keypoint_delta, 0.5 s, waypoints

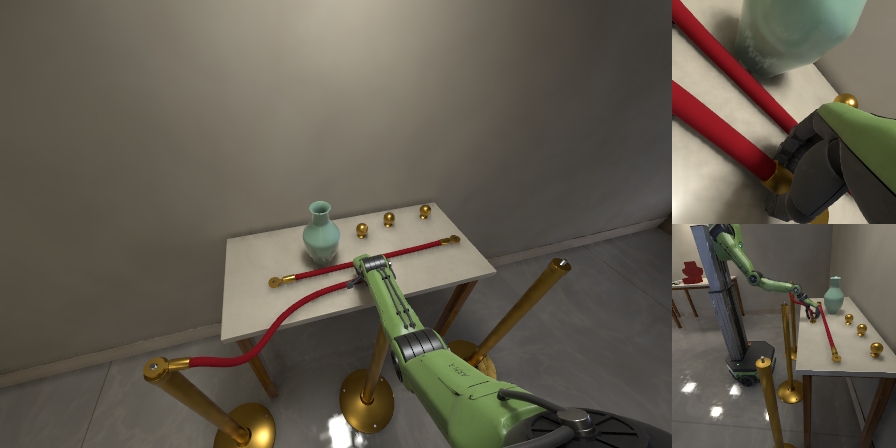R 101 769 560, 20 98 6, -30 0 95, 28, tips 15 24 124, 24 67 126, 6 68 125, -10 40 67. Base. Camera 1547, 0 67 74, 100 0 0

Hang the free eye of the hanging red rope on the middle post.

R500500500494500519506500481t501513497i499491498m500493498r500500498 B500500500
